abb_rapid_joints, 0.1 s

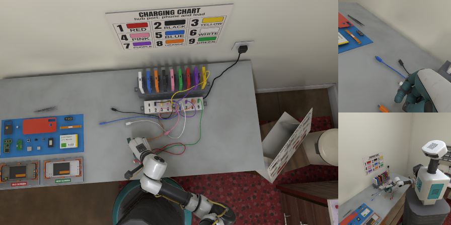R joints -28 31 132 14 -60 46, 338 -283 920, 12 26 -96, 95 -30 3, 10, tips 18 29 107, 18 65 108, 7 43 74, -10 40 66, -21 39 60. Torso joints 430. Base. Camera 197 -388 2091, 13 -11 -99, -70 -71 -1
MoveAbsJ [-27.8,31.0,132.3,13.5,-59.7,46.0], vmax, fine, tool0;
g_MoveTo 10.2;
Set_thumb [18.0,28.8,106.9];
Set_index [17.7,64.7,107.7];
Set_middle [6.7,43.4,74.4];
Set_ring [-9.9,40.0,66.1];
Set_little [-21.4,39.2,59.8];
Set_torso [430.3];
Set_base [0.0,0.0,0.0];

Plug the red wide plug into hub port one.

MoveAbsJ [-31.3,28.9,131.8,19.7,-50.4,45.5], vmax, fine, tool0;
g_MoveTo 10.5;
Set_thumb [17.9,29.0,106.9];
Set_middle [6.6,43.5,74.4];
Set_little [-21.2,39.2,60.0];
Set_base [0.2,0.1,0.0];
